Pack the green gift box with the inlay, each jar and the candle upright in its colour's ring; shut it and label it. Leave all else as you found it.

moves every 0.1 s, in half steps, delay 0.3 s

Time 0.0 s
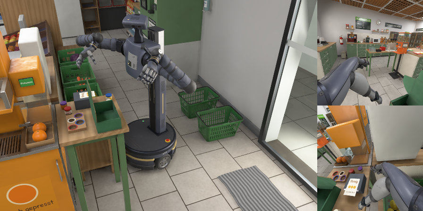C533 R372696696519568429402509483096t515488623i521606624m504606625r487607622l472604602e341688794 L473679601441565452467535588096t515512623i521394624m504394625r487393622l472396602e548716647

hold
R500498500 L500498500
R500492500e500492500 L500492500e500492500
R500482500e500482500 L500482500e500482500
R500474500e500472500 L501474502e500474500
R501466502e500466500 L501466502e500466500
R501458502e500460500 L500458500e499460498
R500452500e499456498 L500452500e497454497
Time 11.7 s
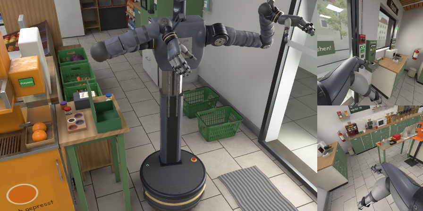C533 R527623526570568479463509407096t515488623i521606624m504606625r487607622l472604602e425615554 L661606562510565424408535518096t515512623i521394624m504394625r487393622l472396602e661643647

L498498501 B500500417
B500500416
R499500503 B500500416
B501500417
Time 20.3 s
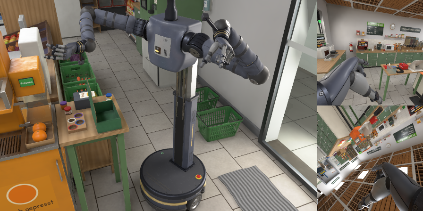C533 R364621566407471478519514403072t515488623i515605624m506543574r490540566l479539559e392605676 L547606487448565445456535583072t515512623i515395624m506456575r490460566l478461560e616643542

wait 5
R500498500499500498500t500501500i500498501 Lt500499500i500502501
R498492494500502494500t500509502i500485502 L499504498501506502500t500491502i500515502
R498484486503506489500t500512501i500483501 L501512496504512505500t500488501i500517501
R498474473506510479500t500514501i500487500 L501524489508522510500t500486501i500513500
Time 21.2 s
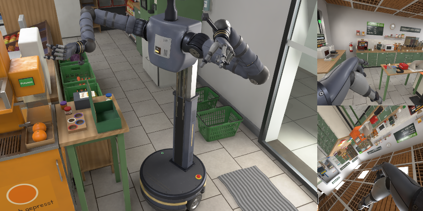C533 R364621566407471478519514403072t515488623i515605624m506543574r490540566l479539559e392605676 L547606487448565445456535583072t515512623i515395624m506456575r490460566l478461560e616643542

R499468465507512470500t500511500i500497500 L499534485510530511500t500489500i500509500
R501472464507514464500t500501500i500498500 L495542485511534513500t500489500
R503480470506514462500t500510500i501485499m500500499r500500498l500500499 L489548487509536514500t500490500i501513499m500500499r500500499l501500499
R502490480505512463500t500503500i500497500m501500500r500500499l500499500e517462469 L482556491506536513500t500499500i500501500m500500499r500501500l501500500
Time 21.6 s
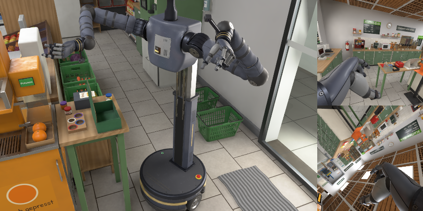C533 R363618563403483482515514402049t515502625i515588625m506543574r490540566l479539559e394599670 L547609486439564454464530589049t515498625i515412625m506456575r490460566l478461560e616651546

R500500487505512463500t500503500i500501500m500500501r500500501 L479560494504536513500t500491499i500507499r500500499l500500499
R498512494504512461500t500500499m500500501r500500501l500500501 L474566498504536513500t500501500i500495500m500500501r500500501l500499500
R499520498502510461500t500501500 L468574500502536512500t500501500i500496500e492544534
R501528502502508461500 L463580502502538512500l500500501
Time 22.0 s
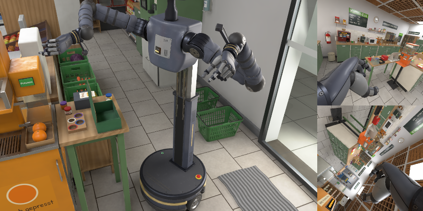C533 R363616557401514493509515402040t515508625i515583625m507543574r490540566l479539559e398591662 L543622484422559479490521597035t515488625i515421625m506456574r490460566l479461559e616662553

R498536507502508461500 L458586507499538511500
R496544514502508461500 L452588514496536508500
R494552519500506462500 L445590518494536506500
R491562524500504460500 L440588524489534504500
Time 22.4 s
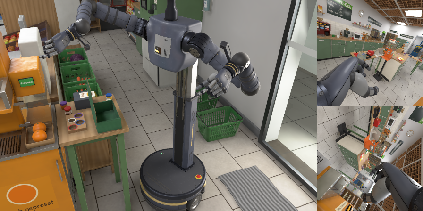C533 R363621557407538499507515401040t515509625i515584625m506543575r490540566l479539560e398591660 L536636485415552500512520597037t515489625i515418625m506456575r490460566l479461560e613671560

R490568527500502460500e487526523 L436584529488532502500
R487578530500502460500 L433580533484530497500
R487584532500500460500 L429574534482526491500
R486594534498498463500 L425570533479522488500
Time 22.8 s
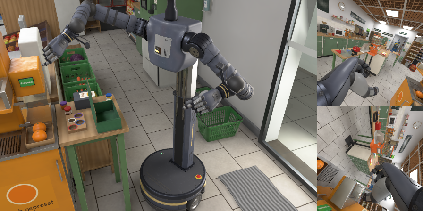C533 R363634561422563503507513401040t515509625i515584625m506543575r490540566l479539560e395596664 L524655490415549519535526590038t515489625i515417625m506456575r490460567l478461560e607680563

R484598535498496463500 L419564535477520482500
R485602537499496465500e488550529 L413560531476516478500
R487602536500494468500e491548524 L409556526477512474500
R490604535501494470500e492552520 L411552517478508471500
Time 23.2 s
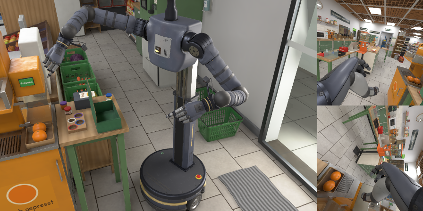C533 R361654568442582502511510401040t515509625i515584625m506543575r490540566l479539560e392607671 L509671498423558527553534577038t515489625i515417625m506456575r490460567l478461560e602684561

R494604532499492473500e493558517 L418546508479504473500
R495606531500492475500e496556512 L438534504484502478500
R498606532500492475500e496560508 L460520500491500486500
R502604531501492477500e498558501 L483508499496500493500
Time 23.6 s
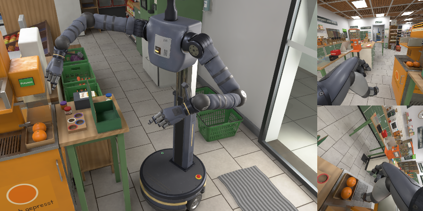C533 R359679576465594499518506402040t515509625i515584625m506543575r490540566l479539560e390618675 L488685502440577521567535565038t515489625i515417625m506456575r490460567l478461560e596682551

R506604532501490479500e502560499 L496502499e494502496
R509602528502490480500e504564494
R510604530503490482500e508562493
R514610529503490484500e508560485
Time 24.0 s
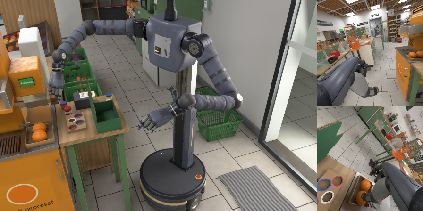C533 R360699582480598499524503403040t515509625i515584625m506543575r490540566l479539560e390631676 L483688503446582518570533563038t515489625i515417625m506456575r490460567l478461560e592683547

R515606527501490485500
R514602525502492487500 L500500500
R513592519501494489500
R510572511
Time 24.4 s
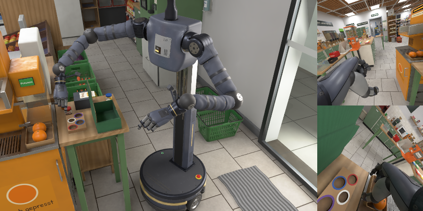C533 R363722588494600499531501405040t515509625i515584625m506543575r490540566l479539560e392644673 L483688503445582518570533564038t515489625i515417625m506456575r490460567l478461560e592682547

R506546504501498497500
R500522500
hold
hold
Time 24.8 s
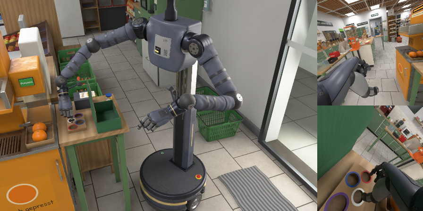C533 R365740592500600500535500406040t515509625i515584625m506543575r490540566l479539560e395655669 L483688502445582518570533564038t515489625i515417625m506456575r490460567l478461560e592682547

hold
hold
hold
R498510501t500507500i500491500
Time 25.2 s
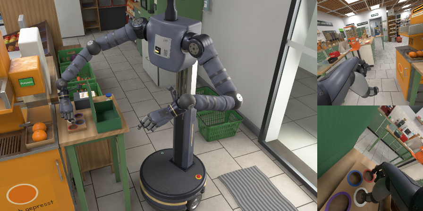C533 R365741592501600500535500406040t515509625i515584625m506543575r490540566l479539560e395655668 L483688502445582518570533564038t515489625i515417625m506456575r490460567l478461560e592682547

R498520501t500511500i500488500
R498524501t500510500i500488500
R497522499t500510500i500489500
R500518500t500510500i500495500
R498514501t500504500
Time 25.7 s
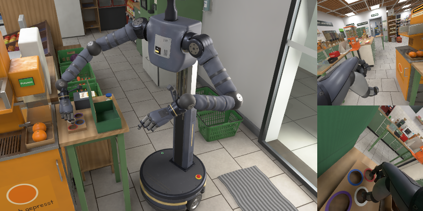C533 R365744592501600500535500406027t515517625i515575625m506543575r490540566l479539560e396657666 L483688502445582518570533564038t515489625i515417625m506456575r490460567l478461560e592682547

R499514503t500501499i500496499
R501516502t500506498i501490498m500500498r500501498l500500498
R498512501t500508498i501489498m500500497r500500497
Rt500510498i501488498m500500497r500500497l501500497
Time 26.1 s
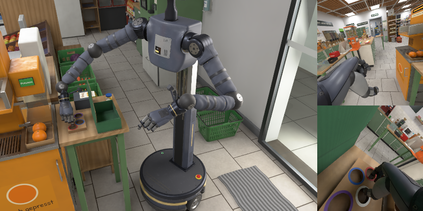C533 R365747592501600500535500406019t515523625i515571626m506543575r490540566l479539560e397660664 L483688503445582518570533564038t515489625i515417625m506456575r490460567l478461560e592682547

Rt500511498m500500497r500500497
R499500503t501513497i502487497m500500497r500500497l501501497
R499486503t501514497i502486496m500500497r500500497e494482513
R497464503t501515497i502485496m500500497r500500497l500500498e486466521
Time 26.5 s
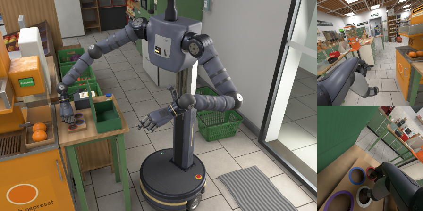C533 R365748592501600500535500406019t515523624i515569626m506544572r490540563l479539557e398660663 L483688502445582518570533564038t515489625i515417625m506456575r490460567l478461560e592682547

R496428501499500503500m500500497r500500497l500500498e478448535
R499400503
R499386504499498503500m500500497r500501498l500501498
R499388504499496503500
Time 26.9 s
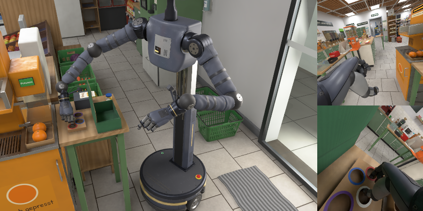C533 R364743592500600500535500406018t515523624i515568625m507544568r490540560l479540554e395654668 L483688502446582518570533564038t515489625i515417625m506456575r490460567l478461560e592682547

R499388503499496503500e489440537
R503388503499496503500m500501498r499501499l500501499e489440531
R508388504499496503500e494444532
R515390506499496503500e498450532
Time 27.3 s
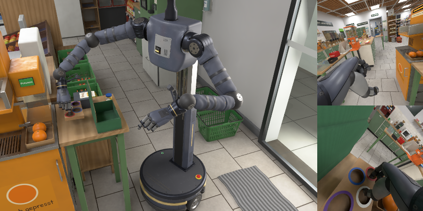C533 R364720593498600499537500407019t515523624i515568625m507544564r491541557l479541552e391641678 L483688503445582518570533564038t515489625i515417625m506456575r490460567l478461560e592682547

R520390504499496503500r500501499e502454533
R527392504499496504500e502454531
R535396503497496505500
R543398503497496505500
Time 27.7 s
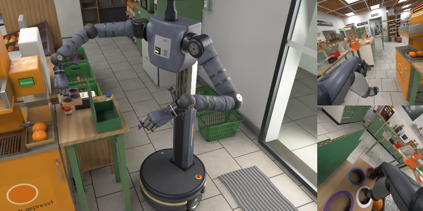C533 R366696593495600498539500408019t515523624i515568625m507545563r490542557l478542551e391630685 L483688502445582518570533564038t515489625i515417625m506456575r490460567l478461560e592682547

R553400501497498505500
R564408502498498507500
R573416505496496508500e510470530
R582426507496496508500e510468524
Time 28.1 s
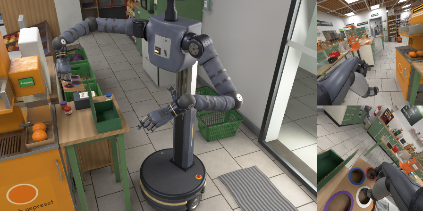C533 R374674594491599496542500409019t515523624i515568625m507545563r490542556l478542551e392622691 L483688502445582518570533564038t515489625i515417625m506456575r490460567l478461560e592683547

R592440510496498508500
R601458513496500508500
R602484517495500510500
R599516520494502513500
